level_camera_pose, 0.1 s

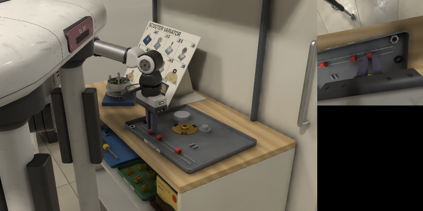R -28 528 1028, 1 100 0, -57 1 82, 13. Base. Camera 558, 0 40 92, 100 1 0
R493632507501600500443501582013 B500500500

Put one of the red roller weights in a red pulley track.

R492625510501600500440501580007
